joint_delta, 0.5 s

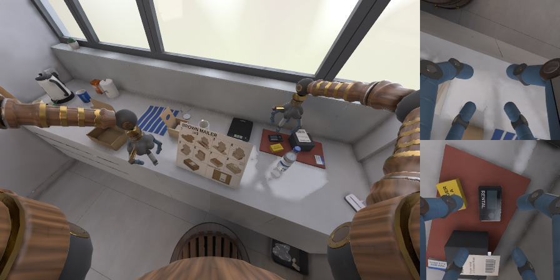R joints 51 96 -118 73 106 -65 62, 769 -488 150, 0 0 -100, 71 -70 -1, 114, tips 0 -67 179, 67 0 179, 0 67 179, -67 0 179. L joints 65 103 -117 126 84 -61 15, 520 334 158, 0 0 -100, -71 70 1, 76, tips 0 48 179, 47 0 179, 0 -48 179, -48 0 179. Torso joints 391. Base. Head 0 52. Camera 113 -1 828, 62 0 -79, 0 -100 0

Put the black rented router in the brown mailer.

R498479495491483513501501t500500500i500500500m500500500r500500500 L499500500499501500500501t500500500i500500500m500500500r500500500 B500500500
